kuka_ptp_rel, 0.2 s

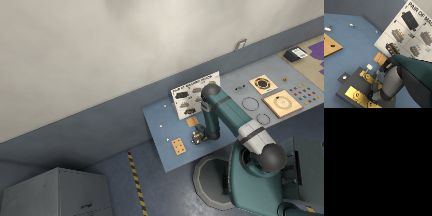R joints 44 82 122 -59 10, 317 -223 35, 6 9 -99, 61 -79 -4, 25, tips 17 20 106, 17 74 107, 6 45 63. Torso joints 969. Base. Camera 337 203 1205, 25 -43 -87, -95 -29 -13

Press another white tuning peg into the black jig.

PTP_REL {A1 0.11, A2 0.13, A3 -0.06, A4 -0.04, A5 0.21}
GRIP(9.3)
